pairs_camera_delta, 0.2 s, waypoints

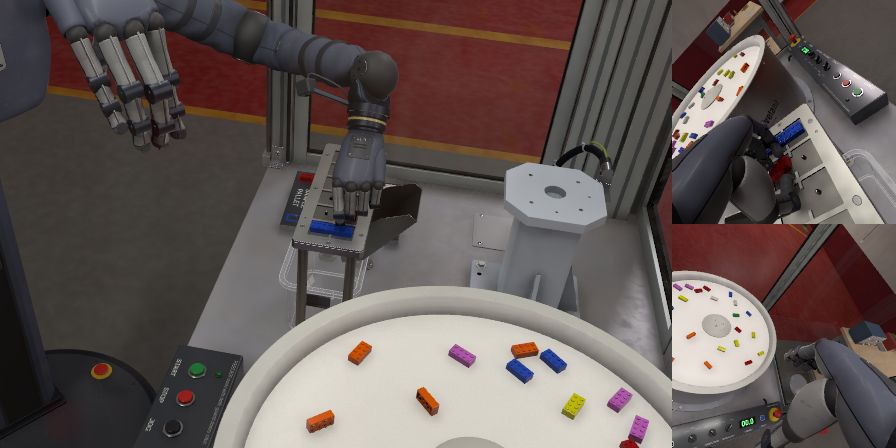R -173 -106 666, -6 78 62, 68 49 -55, 96, tips 15 -12 123, 21 106 124, 4 106 125, -13 107 122, -28 104 102. L 13 -11 1218, -7 82 57, 17 -55 81, 11, tips 17 -29 106, 17 -66 108, 6 -43 74, -10 -40 66, -21 -39 60. Base. Camera 1721, 6 -78 -62

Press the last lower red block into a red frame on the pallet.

R: position x=+1 y=+0 z=+0 | L: position x=+0 y=+2 z=+2 rotation rx=+0.4 ry=+0.0 rz=+0.1 grip=-6 thumb thumb_x=+0 thumb_y=-5 thumb_z=+0 index index_x=+0 index_y=+4 index_z=+1 middle middle_x=+0 middle_y=+0 middle_z=+0 ring ring_x=+0 ring_y=+0 ring_z=-1 little little_x=+0 little_y=+0 little_z=+0 | base forward=+0 left=+0 turn_left=+0.0
